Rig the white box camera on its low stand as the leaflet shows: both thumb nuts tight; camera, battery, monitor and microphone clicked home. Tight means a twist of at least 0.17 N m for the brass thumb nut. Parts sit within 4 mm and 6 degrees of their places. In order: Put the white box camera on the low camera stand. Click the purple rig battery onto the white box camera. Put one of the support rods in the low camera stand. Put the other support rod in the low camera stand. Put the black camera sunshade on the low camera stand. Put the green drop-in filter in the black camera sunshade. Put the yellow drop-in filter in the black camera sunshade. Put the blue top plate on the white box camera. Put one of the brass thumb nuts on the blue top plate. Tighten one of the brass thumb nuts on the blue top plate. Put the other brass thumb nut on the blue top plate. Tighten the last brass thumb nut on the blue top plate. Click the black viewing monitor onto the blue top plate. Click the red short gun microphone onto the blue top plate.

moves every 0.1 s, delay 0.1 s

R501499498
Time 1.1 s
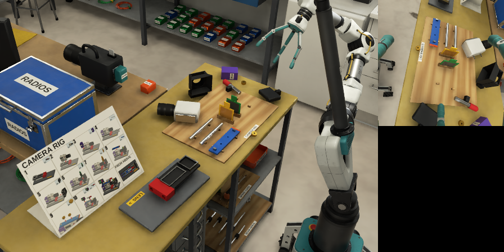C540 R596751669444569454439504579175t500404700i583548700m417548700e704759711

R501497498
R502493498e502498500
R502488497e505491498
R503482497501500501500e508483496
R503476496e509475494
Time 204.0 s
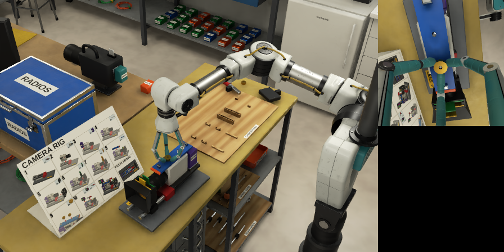C540 R485780542500600500499500400020t500483699i513509699m486508699e567702585

R502499499500577500500e499489494
R502499498500577500500t500506498i493493497m509494496
R502498498500577500500e500485492
R502499498500577500500
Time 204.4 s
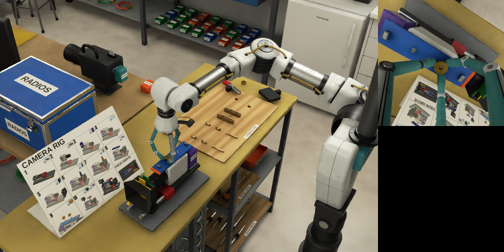C540 R485780542500600500425500434020t500483699i513509699m486509699e567698583

R502498498500577500500
R502498498500576500500e500486491
R502498498500576500500
R502498498500576500500e501483489
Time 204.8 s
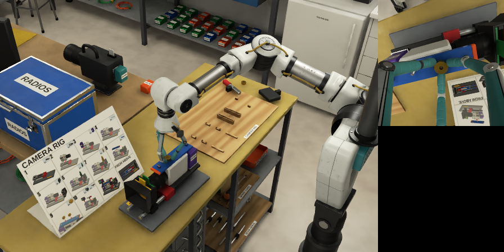C540 R485780542500600500401500510020t500484699i514509699m486509699e568693581

R502498498500577501500i490493496m507493497
R502498498500577501500
R502498498500577500500e500484486
R501498498500577500500i491494496
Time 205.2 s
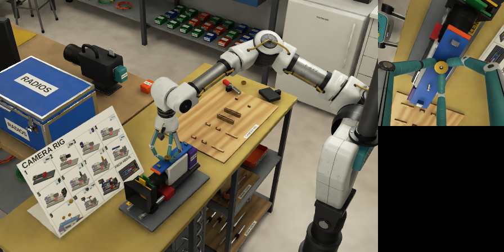C540 R485780542500600500440500580020t500484699i514509699m487508698e568688578

R501498498500577500500e500482481
R501498497501577500500
R501498498501577500500i489494497m506495498
R501498498501573500500e501484479
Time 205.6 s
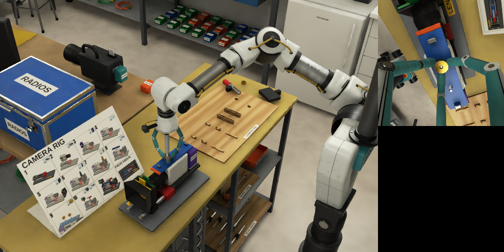C540 R485780542500600500519500598020t500483699i515509699m487508698e569682572

R501498498500554501500
hold
Rt500505499i491496497m505497498
Rt500504499i492496497m504497499
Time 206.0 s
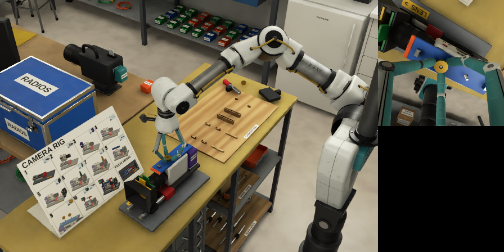C540 R485780542500600500568500574020t500483699i514509699m487508698e569679569

Ri490496496m505497498
Rt500504499i492497497m503498499
Rt500503499i494497498m502498499
Rt500501500i498499500m501499500
R501499499500497500500t500499500i501500500m499500500
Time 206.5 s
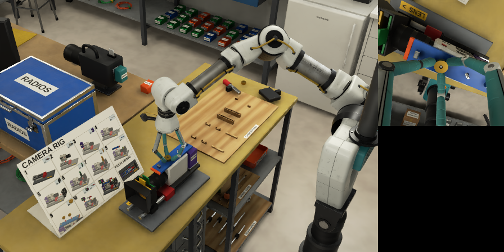C540 R485780542500600500569500572021t500482699i515509699m487508699e569678569

R500499499500478500500t500499500i501501500m499501500
R500500499500455500500t500498500i501501500m498501500e497514512
R500500499501437500500t500497500i502501500m498501500
R500500499500428500500t500498500m498501500
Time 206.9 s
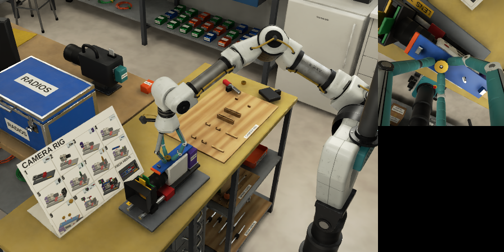C540 R485781542500600500539500592026t500480699i517510700m485509699e569681572

R501499499500425499500m498501500e497521517
R501499499500424499500i501500500m498501500
R500499499500423500500t500499500e497519513
R500499499500423500500m499501501
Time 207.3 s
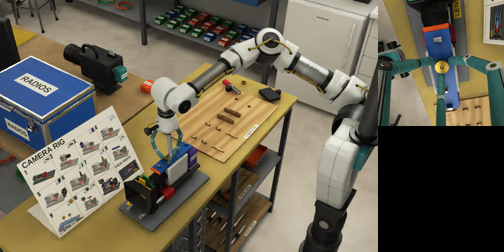C540 R486780542500600500460500592029t500479699i518511700m482510699e568687577

R500499499500423500500
R501499498500423500500m499500500e497519510
R501499498500423500500
R501499498500423500500e498515507
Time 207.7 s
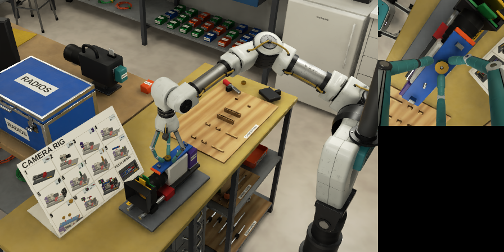C540 R485780542500600500405500532030t500478699i519511700m481511699e568693581

R501499498500424500500
R500500499500424500500
R500499499500424500500e497516505
R500500499501423499500
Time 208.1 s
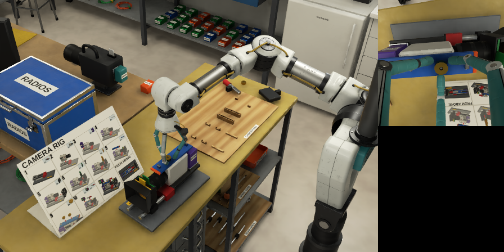C540 R486780542500600500412500452031t500478699i519511700m481511699e568698584

R500499499501423500500
R500499498501423500500e498514503
R500499499500423500500
R501499498500423499500e499509501
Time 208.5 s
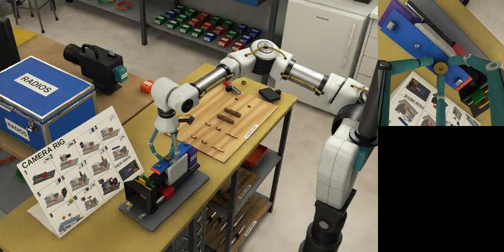C540 R485780542500600500476500403031t500478699i519511700m481511699e567702585

R501500498500423499500
R500499498500423500500
R500499498500423500500e498511501
R501499499500423500500
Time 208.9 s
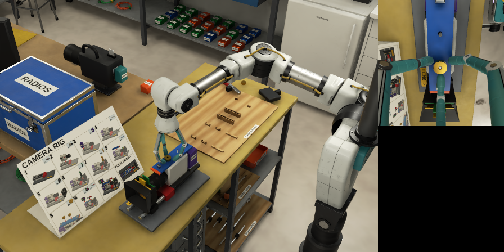C540 R485781542500600500556500417031t500478699i519511700m481511699e567705586

R501499499501423500500
R501499498500424500500t500502500i497498500m502499500e499509501
R500500498500424500500t500505500i495497500m504498500
R500499499500427500500
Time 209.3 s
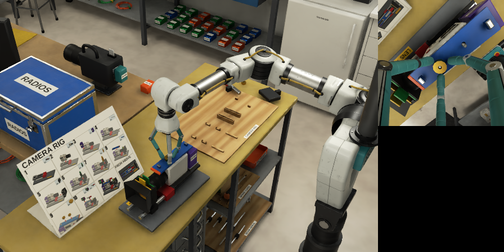C540 R485780542500600500599500485025t500480699i516509700m483510699e566708586

R500499499500446500500t500501500i497499500m504498500e498505499
R501499498500472500500t500504499i495498498m503498499
R501499498500508500500t500509497i489493495m510495496
R501499498500537500500t500515495i483488492m516491493
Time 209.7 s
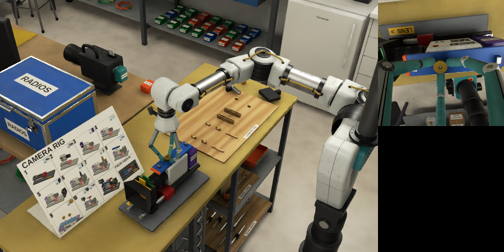C540 R486781542500600500597500526020t500482699i513508699m486508699e566709586

R500499498500557500500t500515495i483488493m516491494e499494497
R500498498501566500500
R500498498501569500500m514490494
R501498499501570500500i483488493e500492497
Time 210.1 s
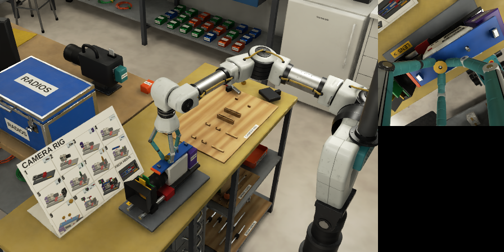C540 R485781542500600500593500463018t500483699i512508699m488508698e566707586

R501498499500570501500
R501498499500570501500
R501498499500570500500e501490497
R501498499500570500500
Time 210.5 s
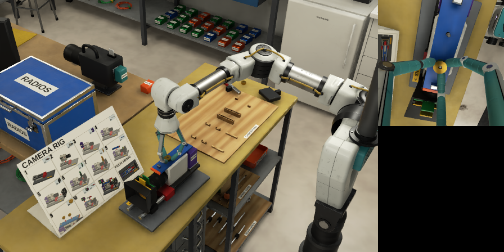C540 R485781542500600500542500409018t500483699i512508699m487508698e567705586

R501498499501570500500
R501498499501571500500e500491495
R501498500500571500500
R502498500500571500500i485487493m515489494e500489495
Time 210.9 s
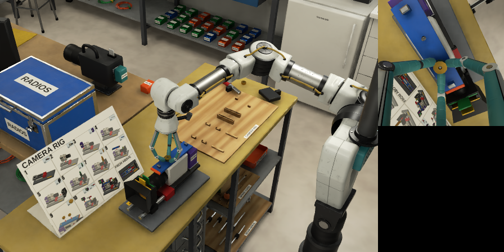C540 R485781542500600501468501405018t500483699i512508699m487508698e567701584

R502498500500570500500
R502498499500570500500
R502498499500570500500e501487494
R502498499500570500500
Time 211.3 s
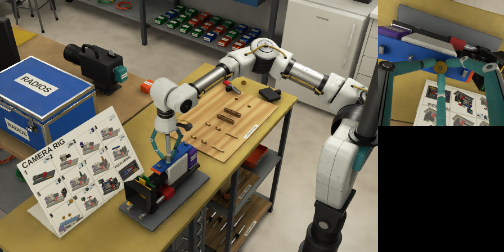C540 R485781542500600500412500453018t500484699i512508699m487508698e567698583

R503498499500570500500
R503498499501567500500i485485493e501488493
R503498498501550500500
hold
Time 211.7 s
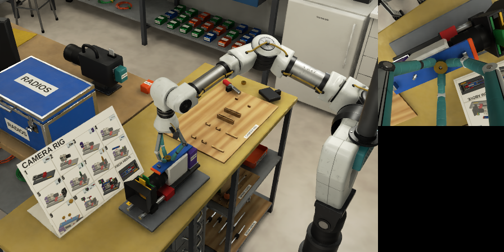C540 R485781542500600501402500522018t500484699i513508699m488509698e568694581

R503498498500512500500
Ri484486492m513487493
hold
R502498498500500500500
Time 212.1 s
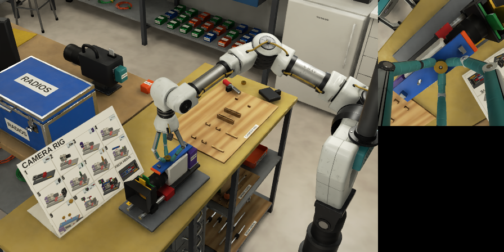C540 R485781542500600501405500532018t500484699i513508699m488509698e568693581

R502498497500503500500t500515495i480485491m516485493
R502498497500522500500t500517494i478484489m517484491
R503498497500540500500m518484491e500491493
R503498497500539500500i478483489
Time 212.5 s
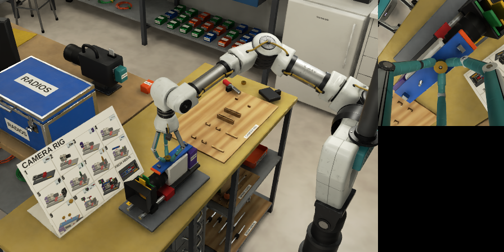C540 R485781542500600500413500548018t500484699i513508699m488509698e568692581

hold
R502498497
hold
Ri478484489m517483491
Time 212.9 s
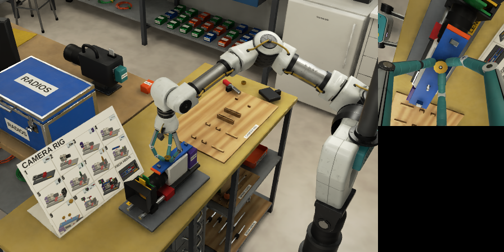C540 R485781542500600500425500566018t500484699i513507699m488509698e568690579

hold
R502498497500504500500
R502498497500522500500
R502498497500540500500
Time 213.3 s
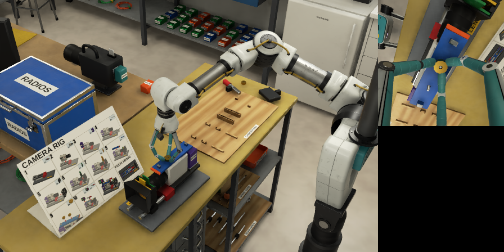C540 R485781542500600500429500571018t500484699i513507699m488509698e568690579

R502498497500539500500e499493492
Ri476486490m516482492
hold
R501498496500504500500i474488489m515484492
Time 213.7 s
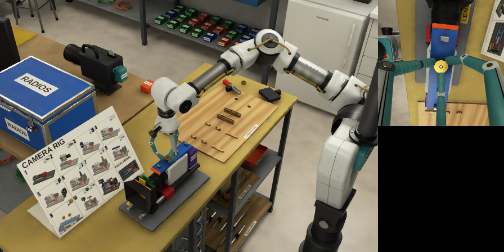C540 R485781543500600501456500590018t500484699i516505699m489507698e568688578

hold
hold
R500498497
R500498497500503500500i473489489m515485492
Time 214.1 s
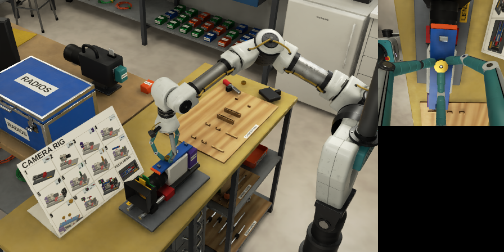C540 R486781543500600501458500591018t500484699i515506699m489507698e568688578

R500498497500518500500
R500498497500533500500
R500498497500532500500
R500498497
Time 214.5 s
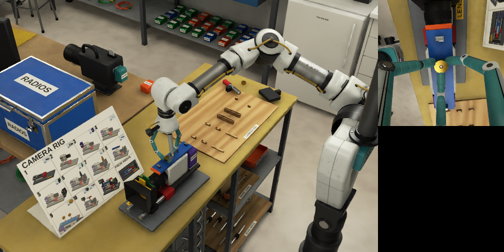C540 R486781542500600500481500598018t500484699i516506699m489507698e568687577

hold
Rt501516494i472491488
hold
hold
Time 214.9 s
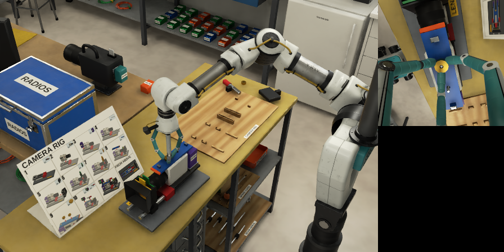C540 R486781542500600501488500599018t500484698i516506699m489507698e568686576

R500498498500511500500e500496495
R500498498500519500500t501516495i471492489m514484493
R500498498500519500500
Rt501516495i470492489
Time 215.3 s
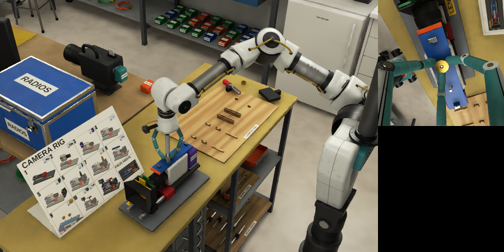C540 R486781542500600500502500600018t500484698i516506699m489508698e568685575

Rt501516494i470493488
Rt501516495i469493488m515483492
Rt501516495m516482491
Rt501516495i470494488
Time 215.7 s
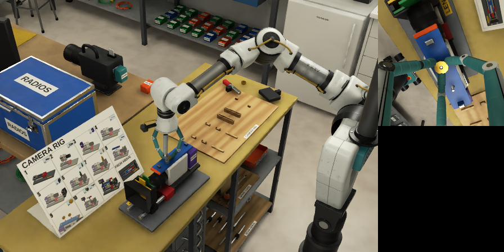C540 R485781542500600500506500600018t500485698i515505699m488508699e568684574

R501498498500504500500t501515495i470495489
R501498498500523500500t502515495
R501498498500541501500t502515495i470495488m516481491e500491490
R502498498501539501500t502515495i470496489
R502498498501526500500t502515495i469498489m515478491
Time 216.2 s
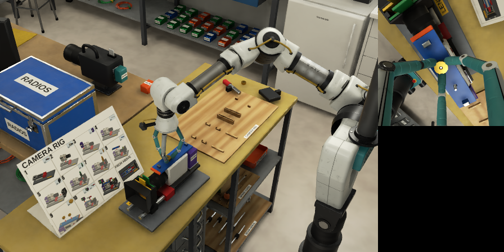C540 R485781542500600500530500595017t500485698i515503699m488511699e569682572

Rt502515495i468501488m514476490
R502498499500505500500t502514495i467503488m513474490
Rt502514495m512473490
Rt502514495
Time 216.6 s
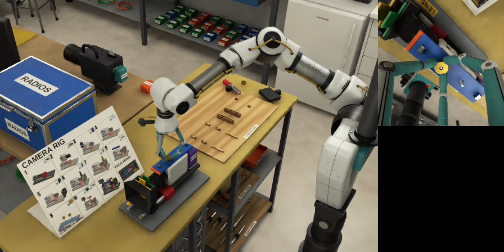C540 R485781542500600501544499590017t500485698i515502699m489512699e569681571

Rt502514495m512472490
R503498499500502500500t502514495
R503498499500507500500t502514495
R503498499500512500500t502514495i468503489
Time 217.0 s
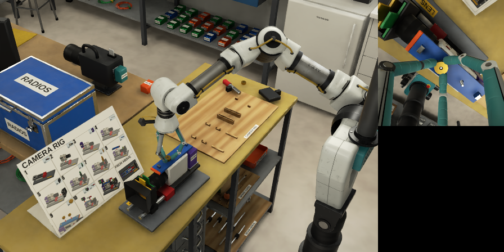C540 R485781542500600500545500589017t500485698i515502699m489511699e569681572

R502498498500511500500t502514495
R502498498500508500500t502515495
Rt502515495
Rt502514495
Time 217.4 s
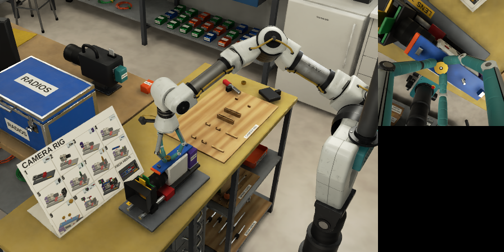C540 R485781542500600500553500584018t500485698i515502699m489511699e569681571

Rt502514495
Rt502514495
Rt501511496i478496492m513485493
Rt500504499i492501498m503493498
R503498498500498500500t500499500i500501500m499500500
R502498499500483500500t500499500i500502500m498500500
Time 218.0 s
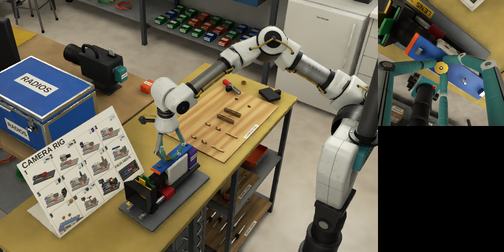C540 R485781542500600500554500584019t500485698i516501699m490513698e569681571

R502499499500466500500t500498500i500502500m497500500e497510508
R501499499500452500500t500498500i500502499m497500500
R501500499500445500500t500497500i500502499m497501500
R501499499500442500500t500499500e497515511
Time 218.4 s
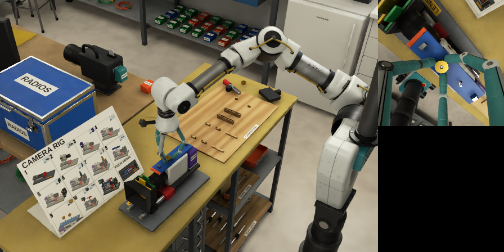C540 R485780542500600500522500598025t500482698i518504699m486513699e569684574

R501499499501442500500
R500499499501442500500t500501500
R501499498500444500500
R501500499500459499500i499499500
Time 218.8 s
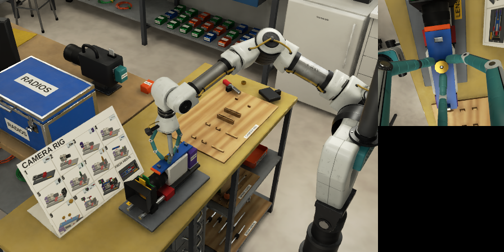C540 R485780542500600501461499592026t500481698i519505699m485514699e568688578

R500499499500476500500t500499500i501501500m499499500
Rt500498501i501503501m498499501
Rt500500501i497504501m499496501
Rt500503501i495502501m504494501
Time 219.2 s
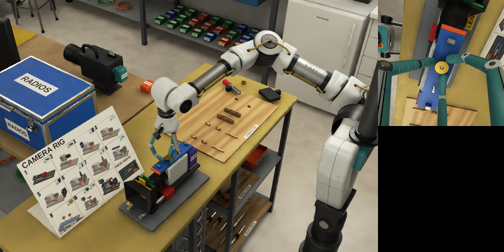C540 R485780542500600500436500577028t500480699i519507699m483513699e568690579

Rt500504500i495499500m503496500
Rt500505500i495498500m505497500
Rt500501500i498500499m502499499
Rt500509497i487493495m513493495
Rt500518493i476486489m524486489
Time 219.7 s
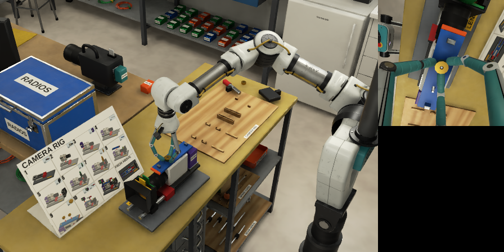C540 R485780542500600500436500577018t500485699i514507699m486508699e568690579

Rt500524490i468482485m532482485
R501499499500503500500
R501499499500517500500m532482484e499496495
R501499500500534500500
R501499499500548500500i469485485
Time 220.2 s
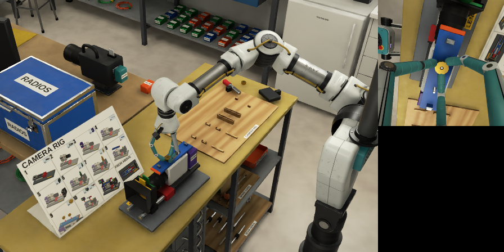C540 R485781542500600500448500585017t500486698i515505699m488509699e568689578

R501498499500552500500i467487485m529480485e500488489
R500498499500540500500t500521492i465490485m527477486
Ri463494485m523474486
Ri461497485m521471486
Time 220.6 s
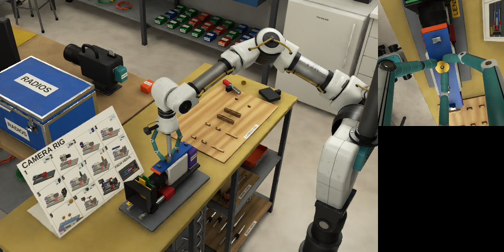C540 R486781542500600500491500600017t500487698i517500699m493513698e568685576

Ri461499486m520469486
Ri460501486m519468486
Ri460502486m519467486
R500498499501502500500i460503485m519465485
R500498499501509500500t501521492i460504486m518464485
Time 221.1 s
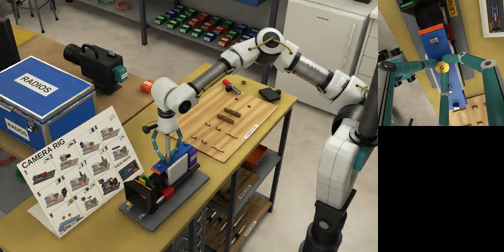C540 R486781542500600500493500600017t500487698i516500699m492513699e568685576

R500498499501515500500t501521492i459505486m518463485
R501498500500515500500
Rt501521491i460506485m517462484
R501499500t501522492i460506486
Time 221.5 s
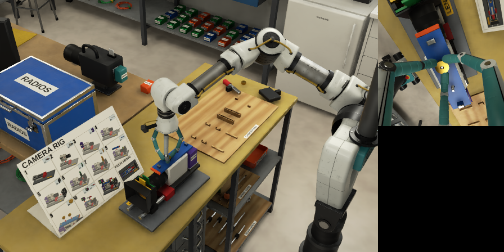C540 R485781542500600500506500600017t500486698i516500699m492513699e568685575

Rt501522492
Rt501522492
Rt501522491
R501498499500500500500t501517494i470499489m518474488
R501498499500493500500t500506498i490500497m505491497
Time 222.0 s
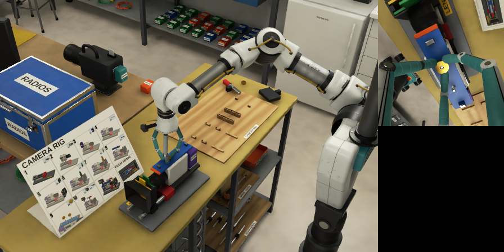C540 R485781542500600500507500600018t500486698i516499699m492513699e568685575

R501498500500486500500t500499500i500501500m499500500
R501499500500480500500t500499500i501501500m498500500
R501499499500478500500t500498500i501501500m498500500e499506503
R501499499500482500500i501502500m498501500
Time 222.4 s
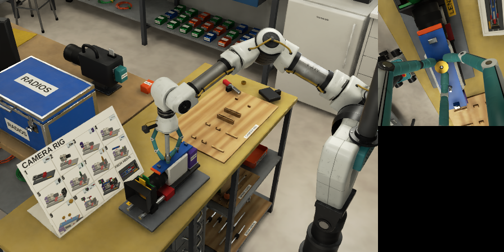C540 R485780542500600500489500599023t500483698i519500699m490514699e568686576

R501499498500488500500t500495500i504505500m494502500
R501496498500493500500t500494500i503508500m493500500
R501492498500496500500t500495501i501507500m493498500
R501484499500496500500t500499501i499505500m496497500
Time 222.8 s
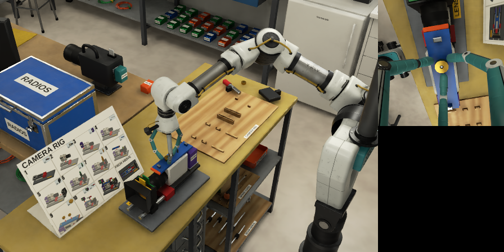C540 R486780542500600500478500598033t500477699i521508699m482514699e569686577

R500477499500496500500t500500501i499503501
R500472499500496500500
R500471498500497500500i500501500
R501476498m499500500
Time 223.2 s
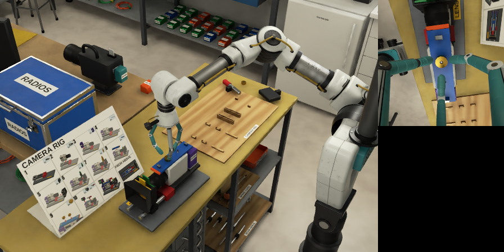C540 R485772542500600500474500597034t500477700i521511700m480512699e570684577

R501482498
hold
hold
hold
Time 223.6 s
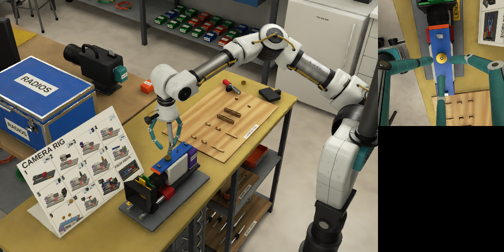C540 R485768542500600500474500596034t500477700i521511699m480512699e570682576

hold
B501499500
B508494500
B520485500
B532477500
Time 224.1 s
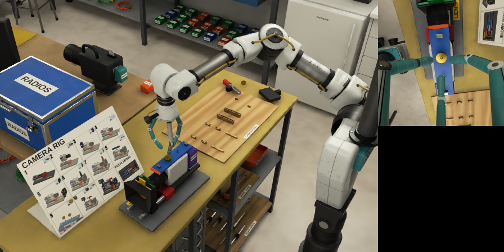C540 R485768543500600501474499596034t500477700i521511699m480512699e569682580

B538473499
B536474499
B527480499
B513491500
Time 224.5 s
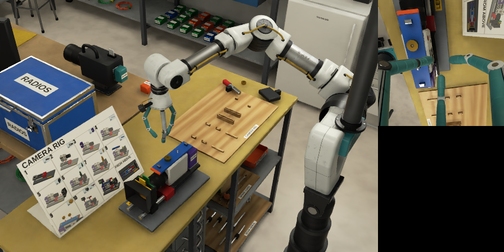C540 R479768563500600500474500597034t500477700i521511699m480512699e564682598

hold
hold
hold
hold
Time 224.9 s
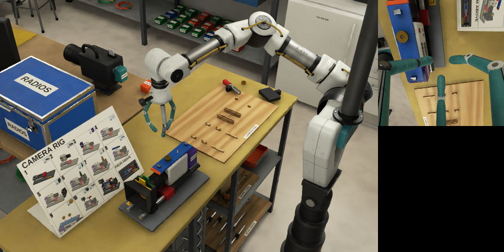C540 R478768563500600500474500596034t500477700i521511699m480512699e562683596

hold
hold
hold
hold
